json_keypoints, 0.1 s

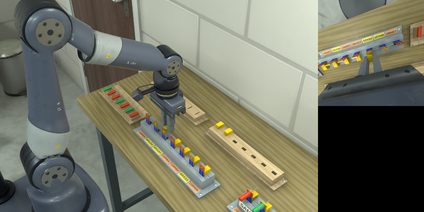R 412 -54 84, 0 0 -100, 8 100 0, 14. Base. Camera -112 -703 827, 47 62 -62, 77 -63 -4
{"arm": {"points": [411.2, -54.0, 204.1, 410.4, -70.9, 84.1, 413.2, -37.2, 84.1]}, "base": [0.0, 0.0, 0.000]}

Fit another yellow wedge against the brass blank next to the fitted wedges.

{"arm": {"points": [410.2, -53.6, 201.8, 409.9, -63.6, 81.8, 411.6, -43.7, 81.8]}, "base": [0.0, 0.1, 0.000]}
